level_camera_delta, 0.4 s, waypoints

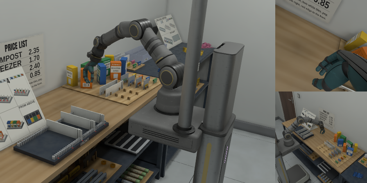R -222 623 1712, 14 90 -40, -70 38 61, 16, tips 10 23 104, 17 52 105, 3 52 105. Base. Camera 757, 2 36 93, 100 -6 0

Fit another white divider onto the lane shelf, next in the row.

R609528652540473513501t500500500i500501500m500501500 B500500500
